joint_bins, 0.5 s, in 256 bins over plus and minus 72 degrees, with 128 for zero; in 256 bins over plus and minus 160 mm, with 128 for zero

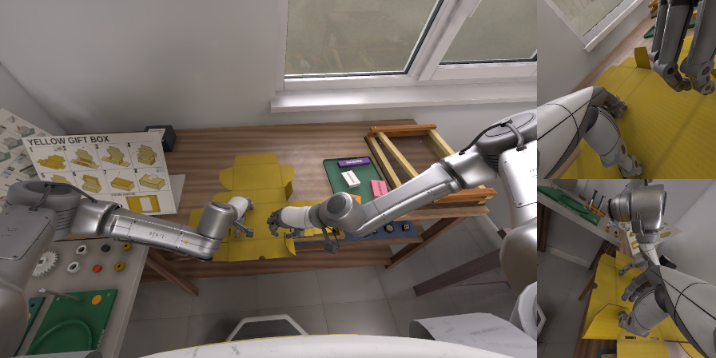R joints 67 56 -121 119 -29 -21 95, 415 -80 58, 5 13 -99, 37 92 14, 26, tips 17 37 130, 24 75 134, 6 84 134, -11 88 131. L joints 54 41 -102 116 4 -65 97, 496 52 16, 1 0 -100, -94 35 -1, 92, tips 10 5 133, 25 -110 135, 6 -96 134, -11 -105 131. Torso joints 809. Base. Camera 128 -7 702, 63 -5 -78, -8 -100 0

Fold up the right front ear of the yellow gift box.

142 111 116 127 146 118 130 124 127 105 133 129 132 129 128 125 129 128 122 128 128 128 128 128 128 128 128 226 128 128 128 128 128 128 128 128 128 128 128 128 128 128 128 128
